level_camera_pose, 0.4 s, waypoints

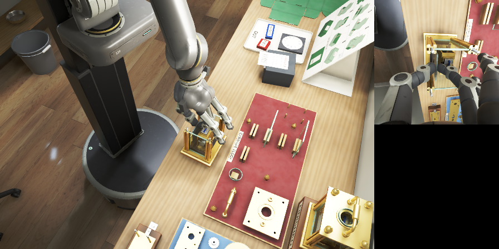R 27 756 519, 12 99 -6, 87 -14 -48, 0, tips 0 -14 176, 30 95 177, 0 10 178, -30 95 176. Base. Camera 885, -1 83 56, 100 1 0
R507689380512599494587486452000t500500500i500500500m500500500r500500500 B500500500

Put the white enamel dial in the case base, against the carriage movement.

R507689380512599494587487452014t500494500i500519489m500507500r500520489
